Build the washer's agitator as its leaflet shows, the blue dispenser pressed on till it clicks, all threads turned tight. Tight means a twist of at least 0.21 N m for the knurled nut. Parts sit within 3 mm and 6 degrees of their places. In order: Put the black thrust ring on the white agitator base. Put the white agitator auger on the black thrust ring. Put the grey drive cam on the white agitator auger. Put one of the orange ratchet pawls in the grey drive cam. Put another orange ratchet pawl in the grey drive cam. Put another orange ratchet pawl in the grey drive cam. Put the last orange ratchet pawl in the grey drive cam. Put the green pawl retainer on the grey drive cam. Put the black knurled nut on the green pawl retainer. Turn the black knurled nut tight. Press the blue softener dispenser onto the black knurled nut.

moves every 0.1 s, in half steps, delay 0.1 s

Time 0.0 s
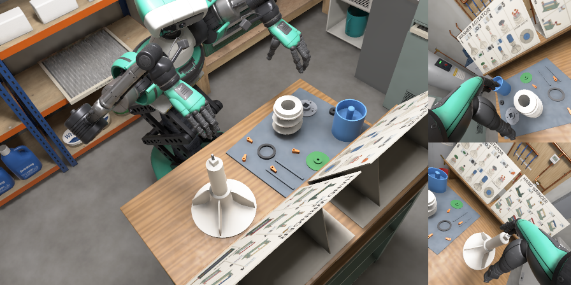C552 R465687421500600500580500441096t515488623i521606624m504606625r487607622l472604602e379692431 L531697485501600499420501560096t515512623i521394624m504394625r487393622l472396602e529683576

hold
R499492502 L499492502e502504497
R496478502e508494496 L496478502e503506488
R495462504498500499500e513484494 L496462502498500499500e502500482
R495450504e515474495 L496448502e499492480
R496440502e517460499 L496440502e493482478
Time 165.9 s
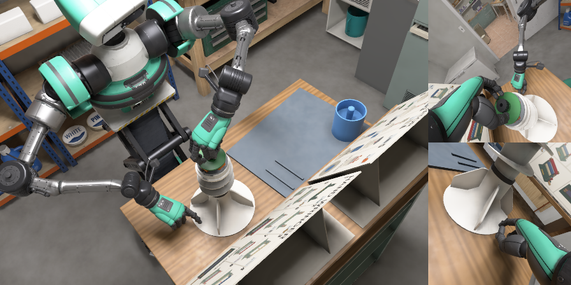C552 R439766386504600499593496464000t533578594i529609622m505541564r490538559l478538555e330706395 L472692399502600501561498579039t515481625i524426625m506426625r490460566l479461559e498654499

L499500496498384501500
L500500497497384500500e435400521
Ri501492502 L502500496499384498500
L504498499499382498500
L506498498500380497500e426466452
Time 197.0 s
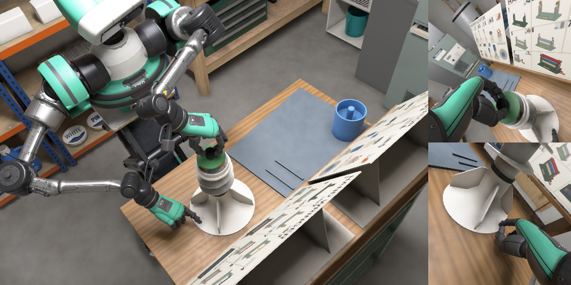C552 R438766387504600499593496464000t533578594i529611622m505541564r490538559l478538555e330706395 L472693399500600500400500502021t515471624i523435625m505435624r490460562l479461556e477649479

L503502500501630502500t503475491i498516495r500500497l500500498
R498514501i501494502 L502502499501630502500t503471488i498517494m501512495l500500498
Ri501493502 L502502499500618500500t503468486i498519493m500513494r500499497l500499498
L500500497498596501500l500499498e555534553
L500502497500580503500t503468487r500499498
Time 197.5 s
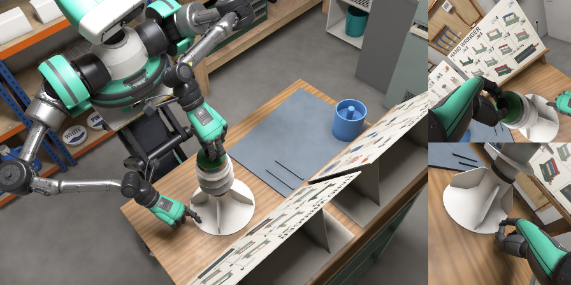C552 R438766387504600499593496464000t533578594i529610621m505541564r490538559l478538555e329706395 L472693400501600500450500586020t515471624i524435625m505436624r490459558l479460553e497654496

L500502497501572502500r500499498l500499499
L500502497501572502500t502475491i498515495m501510496l500499499
L500502497500572503500t502477492i498513496m501509497r500499499l500499499
L500500497500572503500r500499499e515534506
L499500498500570500500t503474490i497515495m500510496
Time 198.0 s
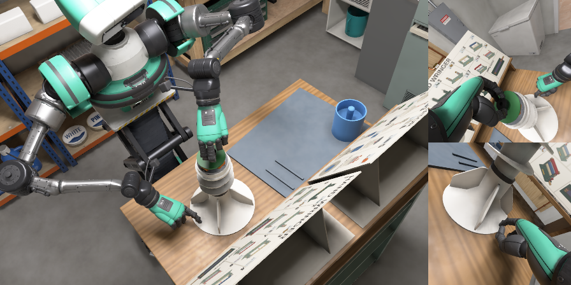C552 R438766387504600499593496464000t533578594i529610621m505541564r490538559l478538555e329706395 L472693400500600500509500600021t515471624i524436625m506435625r490458556l478458551e503663500

L499502498500570500500t502475491i498514495r499499499
L499502498500572500500t502477492i498513496m499509497
L500500497500572500500t502474490i498515495m499510496
L499500498500572500500t503470488i497516494m499512495
L499500498502572499500t502467487i497518494m500512495e474514454
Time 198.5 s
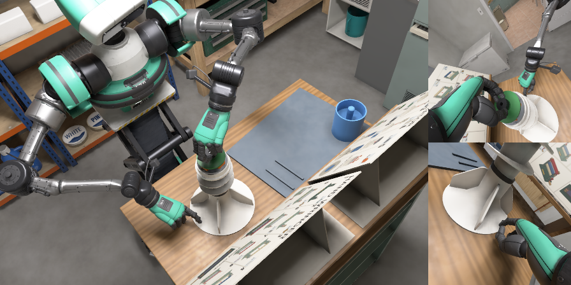C552 R438766387504600499593496464000t533578594i529610621m505541564r490538559l478538555e329706395 L472693400501600499564500577021t516472624i524436625m505436624r489457556l478458551e502671494

L499500498502572499500
L499502498502572499500
L497502500503572500500t499468486i497519493e447492437
L497502500503574500500
L498502501503574498500
